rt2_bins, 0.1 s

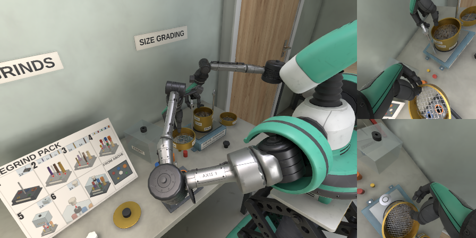R 588 18 184, -29 -6 -95, 91 30 -30, 26, tips 15 26 124, 24 67 125, 6 67 125, -10 40 65, -22 40 58. L 473 223 198, -28 9 -96, -91 29 29, 0, tips 15 -39 124, 24 -52 125, 6 -53 125, -10 -43 56, -22 -42 51. Base. Camera -70 622 712, 66 -49 -56, -63 -78 -5

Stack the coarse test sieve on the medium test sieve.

0 133 118 132 128 128 121 186 128 128 128 128 128 128 128 128 128 128 128 128 128 128 128 128 128 128 128 128 128 255 128 128 128 128 128 128 128 128 128 128 128 128 128 128 128 128 128 128
